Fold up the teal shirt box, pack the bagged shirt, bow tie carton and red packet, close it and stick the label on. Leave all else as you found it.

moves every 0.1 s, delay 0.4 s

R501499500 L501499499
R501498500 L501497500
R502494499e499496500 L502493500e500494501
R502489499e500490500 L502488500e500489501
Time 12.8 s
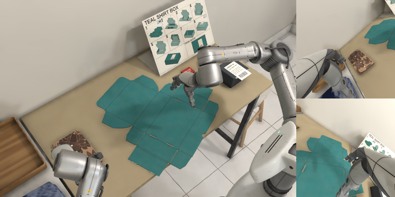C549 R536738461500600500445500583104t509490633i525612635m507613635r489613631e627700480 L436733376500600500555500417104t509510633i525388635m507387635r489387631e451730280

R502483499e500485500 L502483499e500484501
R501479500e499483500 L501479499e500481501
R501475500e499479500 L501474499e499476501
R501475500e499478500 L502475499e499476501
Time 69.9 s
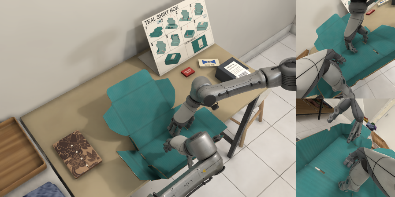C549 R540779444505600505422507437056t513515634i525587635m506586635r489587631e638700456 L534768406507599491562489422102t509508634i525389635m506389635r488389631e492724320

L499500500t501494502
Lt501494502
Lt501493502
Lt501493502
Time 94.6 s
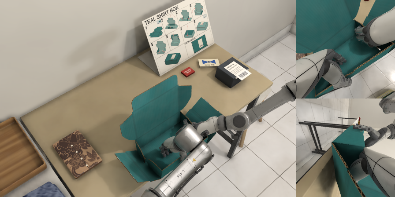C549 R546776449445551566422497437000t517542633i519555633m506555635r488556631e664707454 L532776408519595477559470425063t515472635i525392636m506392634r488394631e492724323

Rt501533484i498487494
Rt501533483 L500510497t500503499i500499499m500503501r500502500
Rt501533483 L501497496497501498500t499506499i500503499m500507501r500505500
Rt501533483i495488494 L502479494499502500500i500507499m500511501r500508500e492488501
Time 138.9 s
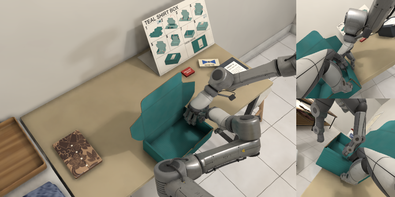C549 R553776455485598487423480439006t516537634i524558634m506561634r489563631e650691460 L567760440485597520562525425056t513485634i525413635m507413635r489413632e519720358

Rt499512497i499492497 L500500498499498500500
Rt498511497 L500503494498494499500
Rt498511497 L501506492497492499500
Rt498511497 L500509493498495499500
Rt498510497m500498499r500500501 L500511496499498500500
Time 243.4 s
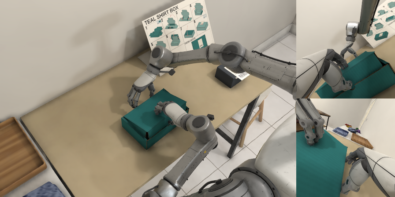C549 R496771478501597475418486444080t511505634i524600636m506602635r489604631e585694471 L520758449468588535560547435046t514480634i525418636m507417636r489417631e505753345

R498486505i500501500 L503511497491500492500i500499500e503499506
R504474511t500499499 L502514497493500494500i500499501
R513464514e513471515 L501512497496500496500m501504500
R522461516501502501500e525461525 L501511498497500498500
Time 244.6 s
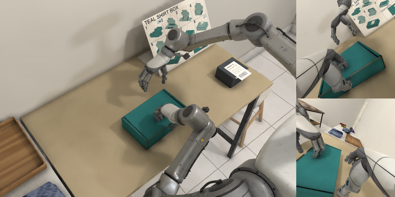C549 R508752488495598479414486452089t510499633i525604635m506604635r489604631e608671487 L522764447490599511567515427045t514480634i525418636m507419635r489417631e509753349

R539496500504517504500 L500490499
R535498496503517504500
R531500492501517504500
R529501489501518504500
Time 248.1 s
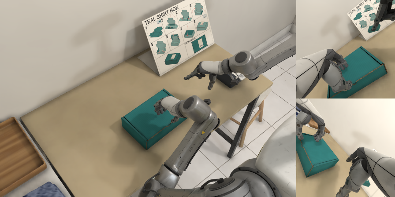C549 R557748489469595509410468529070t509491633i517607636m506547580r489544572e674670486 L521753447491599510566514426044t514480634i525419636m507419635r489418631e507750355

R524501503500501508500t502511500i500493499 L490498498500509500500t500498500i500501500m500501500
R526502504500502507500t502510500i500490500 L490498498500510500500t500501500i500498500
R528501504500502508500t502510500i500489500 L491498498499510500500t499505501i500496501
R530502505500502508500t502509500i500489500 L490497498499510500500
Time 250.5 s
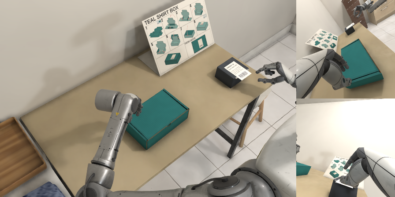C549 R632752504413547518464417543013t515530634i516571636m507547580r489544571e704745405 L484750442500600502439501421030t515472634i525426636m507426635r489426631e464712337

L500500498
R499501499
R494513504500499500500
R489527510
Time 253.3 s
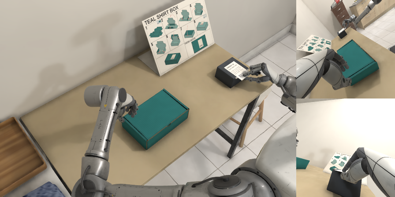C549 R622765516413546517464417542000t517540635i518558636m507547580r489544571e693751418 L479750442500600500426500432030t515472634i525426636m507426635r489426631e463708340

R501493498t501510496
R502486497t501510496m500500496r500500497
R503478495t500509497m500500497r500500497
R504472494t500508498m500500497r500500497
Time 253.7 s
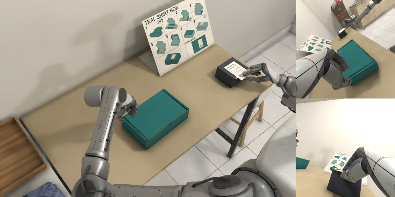C549 R622765515413546517464417542000t517541635i518559636m507547580r489544571e693751418 L479750442500600500426500432030t515472634i525426636m507426635r489426631e463708340

R503465495t500503500i501494498m500500497r500500497
R502461497t499501500i500497499m500500497r500501497
R499459497t499501500i500496499e513490503
R495462495t499501500r500501500e510491503
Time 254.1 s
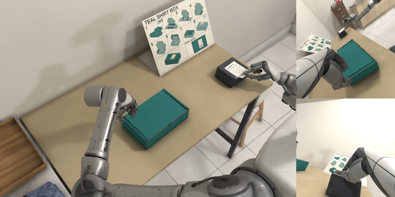C549 R622761515413547516463417542000t518544633i518556635m507547576r489544568e695749417 L479750442500600500426500432030t515472634i525426636m507426635r489426631e463708340

R491472493m500500501e506495502
R486482491t500503499e501499501
R474492486t500503499i501497499r500500501e494505498
R462497481t500503499e489509497
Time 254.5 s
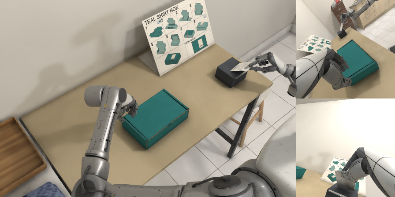C549 R623746514413547517463417542000t517544634i518557635m507547572r489544564e702744417 L479750442500600500426500432030t515472634i525426636m507426635r489426631e463708340

R454499476e486512497
R452499475t499503499e485513498
R451499475500499500500t499504498i500495498e484512500
R451499474t500505498i501494498m500500499r500500499
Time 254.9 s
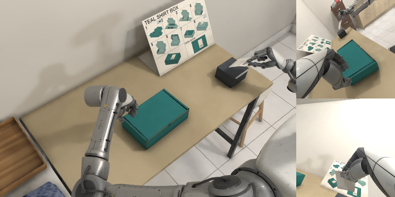C549 R616736510413547516463417542000t517543634i518556635m507547573r489545564e704743416 L479750442500600500426500432030t515472634i525426636m507426635r489426631e463708340

R451500474t500506498i501493497m500501498r500501498
R451500475t500508498i501493497m500500497r500501497
R451499475t500509497i501492496m500500497
R451499475t500508497m500501497r500501498
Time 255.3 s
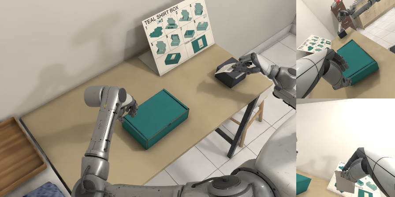C549 R596736500413547516463417542000t517543634i518556635m507547573r489545565e698748415 L479750442500600500426500432030t515472634i525426636m507426635r489426631e463708340

R452500475t500508497
R451500475t500507498i502491497
R451500475t499507498r500500499
R451500475t499507498
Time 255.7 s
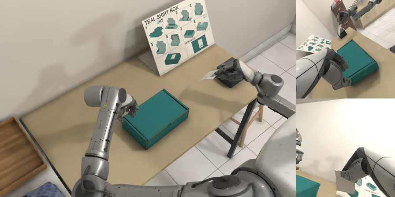C549 R575737490413547516463417542000t517544634i518556635m507548570r489546562e691752417 L479750442500600500426500432030t515472634i525426636m507426635r489426631e463708340

R451500475t499507498i501491497
R452500475500499500500t500508498e468504522
R452500475t500508498e466502522
R452500475t499508497
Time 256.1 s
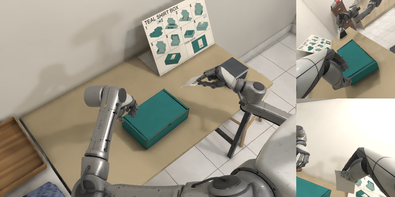C549 R555737479413547516463417542000t517544634i519556635m507549568r489547561e681755422 L479750442500600500426500432030t515472634i525426636m507426635r489426631e463708340

R451500475t499508497
R454500476t499507497
R470499484t499508497e471501507
R490499494t499508497
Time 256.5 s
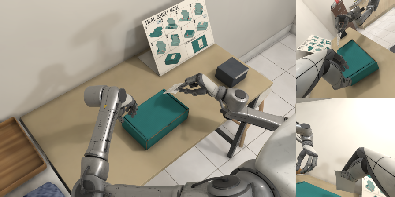C549 R534737469413546515463417542000t517544634i518556635m507549568r489547560e667758430 L479750442500600500426500432030t515472634i525426636m507426635r489426631e463708340

Rt499506498i501493497
Rt499503499i500496499r500500501
Rt499502499i500497499m500499502r500499502
Rt499502499m500499503r500499503
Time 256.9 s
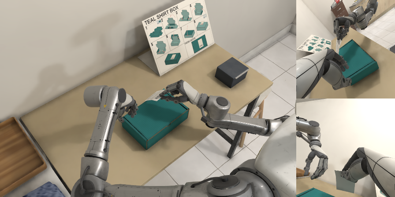C549 R515737459413547515463417542000t517543634i518556635m507549568r489547560e651759432 L478750442500600500426500432030t515472634i525426636m507426635r489426631e463708340

Rt499503499m500499504r500499503
R501500500t499504499
Rt499504499m500500502r500499502
Rt499503499
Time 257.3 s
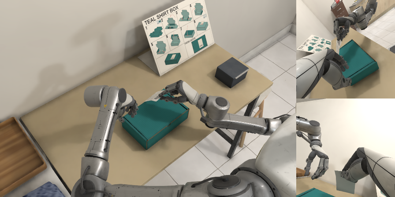C549 R515737460413547515463417542000t517543634i518556635m507549568r489546561e651759433 L479750442500600500426500432030t515472634i525426636m507426635r489426631e463708340

Rt499503499
Rt499503499
R502505499t499503499
R503517498t499503499
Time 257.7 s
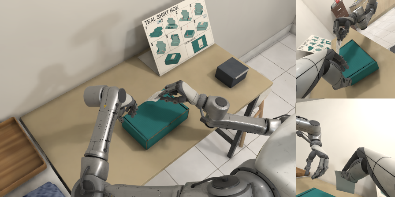C549 R515738460413547515463417542000t517543634i518556635m507548572r489545564e651759433 L479750442500600500426500432030t515472634i525426636m507426635r489426631e463708340

R504526496t499503499
R505526494t499504499
R506523493t499505498i501495498
R507521493t499506498i501494498m500500499r500501499
R508520492t499507498i501493497m500500498r500501498 L508499506
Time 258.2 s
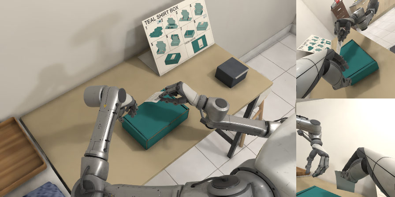C549 R516741460413547515463417542000t517543634i518556635m507548573r489544565e651761427 L479750442500600500426500432030t515472634i525426636m507426635r489426631e463708340

R508520492t499508498i501492497m500500497r500501497 L523500521
R507515494t499509498m500500497r500501497 L536500533
R505508498t499505498i501495498m500501498 L541499538500501501500
Rt498502499i500497499r499500500 L542499537
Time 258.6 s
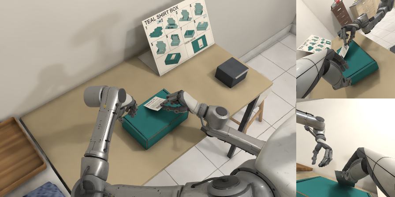C549 R518751457413547515463417542000t517543634i518556635m507548573r489545565e644768400 L479750441500600500426500432030t515472634i525426636m507426635r489426631e463708340

Rt498502499m500500502r500499502 L541499536
Rt499503499i501497499m500499503 L536500531
Rt499503499m500499503r501499502 L526502522
Rt499503499 L515505512
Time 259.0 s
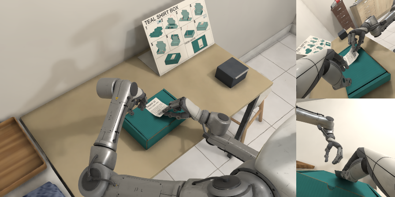C549 R520758455413547515463417542000t517543634i518556635m507548569r489546561e641768387 L491750453500600500426500433030t515472634i525426636m507426635r489426631e467710353

Rt498503499m500500501r500500501 L508508505
Rt498503499r500500501 L504513502
Rt498503499m500500501 L502520500
Rt498503499 L501524499
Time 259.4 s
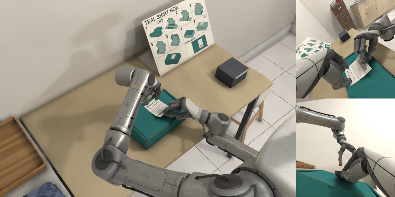C549 R520758455413547515463417542000t517543634i518556635m507548571r489545563e641768387 L504751466500600500426499433030t515472634i525426636m507426635r489426631e474711366

R501499499t498503499 L500521499
Rt498503499 L501514500
Rt498503499 L501507499500500500500
Rt498503499
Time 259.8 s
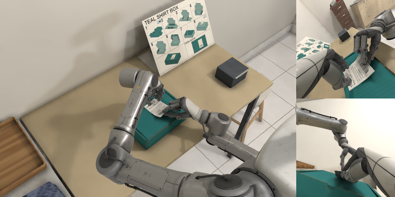C549 R520758455413547515463417542000t517543634i518556635m507548573r489545564e641768387 L507755469500600500426500433030t515472634i525426636m507426635r489426631e477714368

Rt498504499i500496499
Rt498503499
Rt498503499
Rt499503499
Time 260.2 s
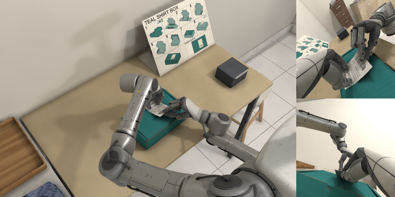C549 R520758454413547515463417542000t517543634i518556635m507548573r489545565e641768387 L507762469500600501426500433030t515473634i525427635m507426635r489426631e478716367

Rt499502499i500498499 L500506499
R500499500t500501500i500501500 L500508499i501499500
R500498500t500499500 L500509498m499499501
Ri500501500
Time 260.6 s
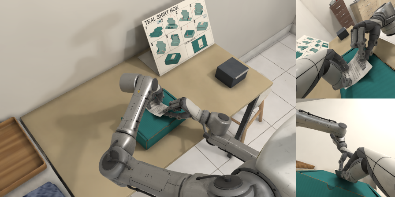C549 R520758454413547515463417542000t517542634i518556635m507548573r489545565e641768387 L507762469500600500426500433030t515473634i525427635m507426635r489426631e478716367

R498497500498499498500t500499500i500501500e515501527 Lt500499501
R497495500494499495500t500499500i500502500
R498494500491500493500t499495500i499505500e552480622 Li500498501
R501497502488500491500t499490500i499510500m500500502r500499503e539463628
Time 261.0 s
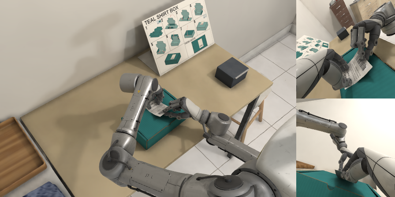C549 R520757454413547515463417542000t517542634i518556635m507548573r489545565e641768388 L507762469500600500426500433030t515473634i525427635m507427635r489426631e478716368

R502500503486500488500t499491499r500499505 Lm500499501
R501500502486500486500t499493499m500500502r500499505
R501500501486500485500t499495499m500500502 Lt500499500
R502499501486500486500m500500502r500500502 Lm501499501
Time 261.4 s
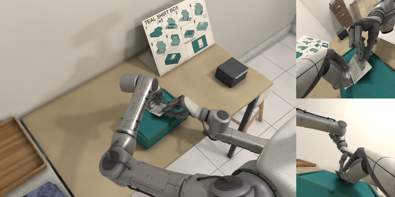C549 R519755454416552511458422547000t517539635i518558635m507548573r489545565e654765415 L507762469499600500426500433030t515473635i525426635m506427635r489426631e478716368

R502498500486499486500m500500502
R502498500486499486500m500500502e489469538 Li500501500
R501499500486500487500t500500501m500500502 Li500499500
R501500499487500488500t501504501m500500502 Li500499500
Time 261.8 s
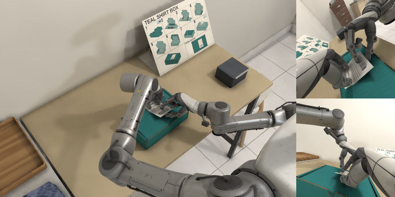C549 R519757455426568500446442561010t515531634i517567635m507548576r489544570e656750448 L507762469499600500426500433030t515472634i525425636m506426635r489426631e478716368

R502500497489500489500t501505501e490477523 Li500499500
R505499494492500492500m500500501
R508498492 Lt500499500m500498501
R516495491500499500500 L500509498i499500500
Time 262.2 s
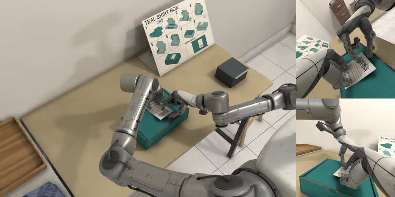C549 R521757455440579484437466570013t515528634i517567635m507548578r489544571e652739462 L507762469499600500426500433030t515473634i525426636m506427635r489426631e478716368

R525491494502500502500 Li500501500m500497501
R530490504503500502500
R531492515503500502500e536486502
R532493526503500503500e541479503 L500500498
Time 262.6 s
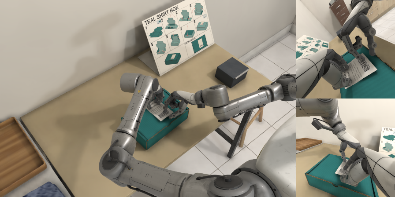C549 R523757452449582475435482573008t516533634i517567635m507547580r489544571e651733468 L507762469499600500426500433030t515473634i525426636m506427635r489426631e478716368

R535494533503500503500e545475501 L501490498t500499499
R535493536505499502500e543472501 L509487489
R535492535507498501500e538470501 L518491478m500501500
R527492530510497497500e525469506 L516500478t500501500m500502499
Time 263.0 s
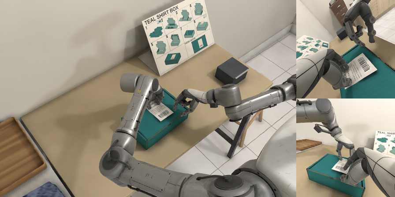C549 R535753454447582478435477572008t516533634i517567635m507547580r489544571e663730468 L507762469499600500426500433030t515473634i525426636m506427635r489426631e478716368

R517494525513496493500e510469512 L508504488t500501501
R508496521514496491500e499472516 L502510496
R505497518514496491500e496475515 L500514499
R504496515514495490500 L500510499
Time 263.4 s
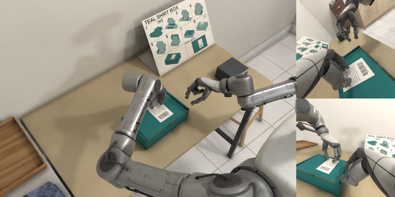C549 R547751467445581482435472570008t516533634i517567635m507547580r489544571e682719468 L509759466500600500426500433030t515471634i525427635m506424636r489426631e476717364

R504496514515495490500 Li500499500
R504497515515495490500 L500498499
R504498514514495490500 L501488498
R503497509509497493500 L509486489
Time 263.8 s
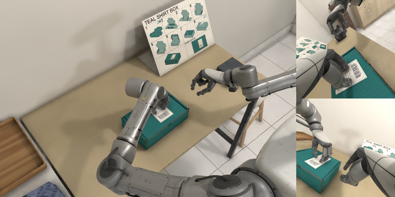C549 R555749480455589496427465559008t516533634i517567635m507547580r489544571e684707474 L513762462500600500426500433030t515473634i525427635m506426635r489426631e477719362

R501497502 L519492477
L518500477
L509505487
L502510496
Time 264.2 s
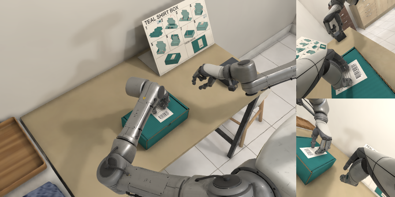C549 R557749487467594513418465546008t516533634i517567635m507547580r489544571e681698478 L513761462500600500426500433030t515473634i525426635m506426635r489426631e476718362

L501514499
L500510499
L500505498
hold
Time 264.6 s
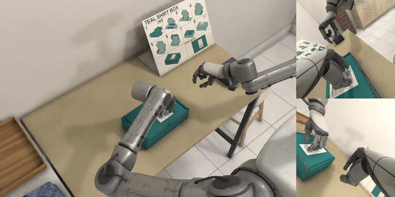C549 R557748488469594516417466544008t516533634i517567635m507547580r489544571e681697479 L519759455499600500426500433030t515472634i525426635m506426635r489426631e475721357

hold
Lt500499500
Li500501500
R499499498 Lm500500501
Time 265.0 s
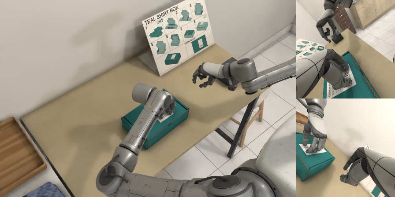C549 R557748488469594516417466544008t516533634i517567635m507547580r489544571e681697479 L519763455500600500426500433030t515473634i525426635m506426635r489426631e476722357

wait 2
R499500499
Lt500498500m500499501
Rt500499500i499502500 L499504498t500499500i500499500m500498501r500499500
Rt499495500i499505500 L498495497t500503500i500495500m500494501r500496500
Rt499492500i499508500 L497483496t499507499i500492500m500489500r500492500
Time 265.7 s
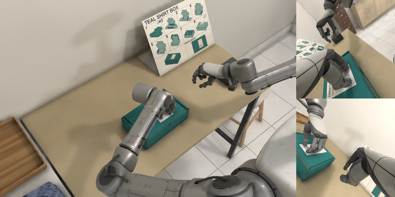C549 R557748488469594516417466544008t516533634i517567635m507547580r489544571e681697479 L519763455500600500426500433030t515473634i525427635m506427635r489426631e476722357

Rt499490499i500511500 L494478493501499499500t498511500i500489500m500488500r500490500
Rt498489499i500512500 L489481488t498512500i500489500m500490500r500489500
Rt498489500i500512500 L478486479501497499500t499508500m500494500
Rt499490500i500510500 L469488471501496499500
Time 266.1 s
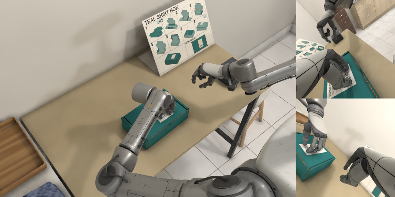C549 R557749488469594516417466544012t515531635i516570635m507548580r489544571e680697479 L519761455500600500426500433034t514474634i525424635m506423636r489423631e476722357

Ri500506500 L463488466501496498500
L462489465501496498500
L462489465501496498500
L463489465501496499500
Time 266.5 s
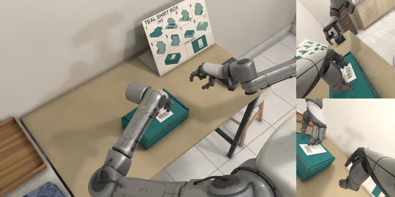C549 R557748488469594516417466544032t513518634i516585635m507548580r489544571e681697479 L512754449501600502428502431058t513486634i525412635m506411636r489412631e471719351

L463489466501496499500
L463489466501496498500
L463489466501495498500
L464489467501495499500
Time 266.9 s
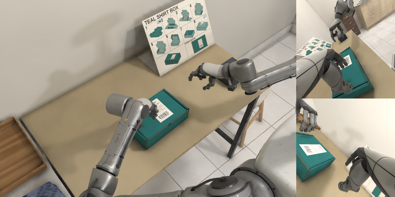C549 R557748488469594516417466544039t512513634i516589635m507548580r489544571e681697479 L497749434503600504432505427059t512487634i525412635m506411636r489411631e465715333

L476492477
L491496490500499499500
hold
L501500500
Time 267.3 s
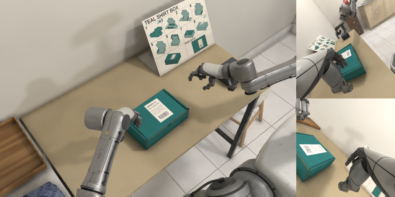C549 R557748488469594516417466544039t512513634i516589635m507548580r489544571e681697479 L481745420505600507438508422059t512487634i525412635m506411636r489411631e461709315

hold
hold
hold
R502498499
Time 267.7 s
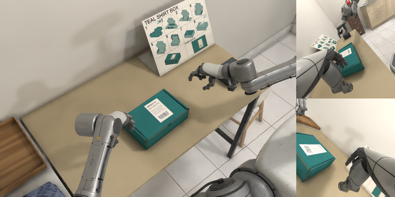C549 R557748488469594516417466544039t512513634i516589635m507548580r489544571e680697479 L477743416506600507439509421059t512487634i525412635m506411636r489411631e460707308

L502500500
hold
L501499499
hold
hold
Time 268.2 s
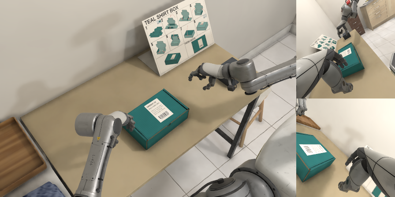C549 R557748488469594516417466544039t512513634i516589635m507548580r489544571e681697479 L477743416506600507439509421059t512487634i525412635m506411636r489411631e460707308

hold
hold
hold
hold
